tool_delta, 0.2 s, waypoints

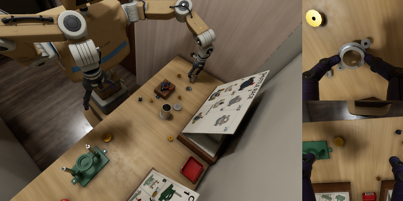R -177 547 351, 0 100 0, 72 0 69, 126, tips 0 -74 146, 0 74 147. L 343 782 710, -1 100 0, 85 1 52, 39, tips 0 28 146, 0 -28 147. Base. Camera 832, 5 85 53, 100 -6 0

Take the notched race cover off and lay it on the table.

R501499500500500500500 L498503525499499496486t500490497i500517496 B501500500
